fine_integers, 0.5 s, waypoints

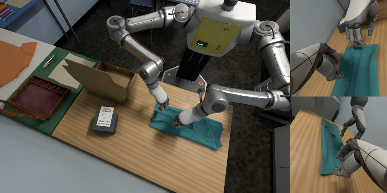R 585 -190 90, 0 0 -100, 54 84 0, 35, tips 14 25 134, 25 76 136, 7 76 135, -11 76 131. L 659 -58 102, 0 0 -100, -66 75 0, 33, tips 15 -26 134, 25 -75 136, 7 -75 135, -11 -76 131. Base. Camera 902 -184 812, -41 -13 -90, -33 95 1
58455,-18972,8951,8919,30116,0,3468,1437,2510,13427,2486,7579,13554,654,7618,13528,-1129,7640,13140,65902,-5769,10222,-11114,29333,-5,3283,1453,-2616,13433,2488,-7511,13580,660,-7528,13532,-1144,-7615,13144,0,0,0

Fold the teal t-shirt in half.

57471,-17300,7694,2424,31317,216,3383,1422,2519,13423,2489,7572,13556,654,7541,13528,-1131,7633,13144,69690,-15673,8324,-1888,31319,-327,3342,1466,-2596,13434,2487,-7588,13580,657,-7535,13529,-1141,-7622,13140,-10,1,0
